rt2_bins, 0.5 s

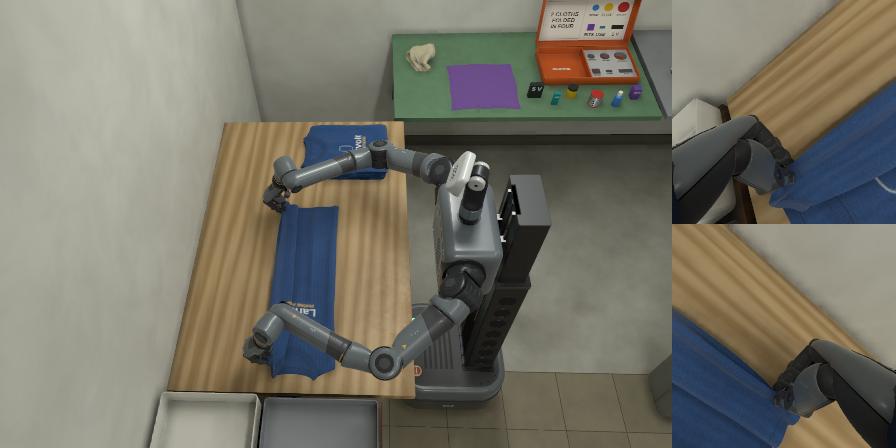R 682 -287 55, -30 0 -95, 95 1 -30, 0, tips 16 37 124, 24 51 125, 6 51 125, -13 48 121. L 679 294 53, -31 0 -95, -95 0 31, 0, tips 16 -35 124, 24 -51 125, 6 -51 125, -13 -48 121. Base. Camera 347 994 1758, 6 -58 -81, -100 -3 -5

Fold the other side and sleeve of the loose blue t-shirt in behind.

0 150 128 116 128 128 128 255 128 128 128 128 128 128 128 128 128 128 128 128 150 128 117 128 128 128 255 128 128 128 128 128 128 128 128 128 128 128 128 128 128 128
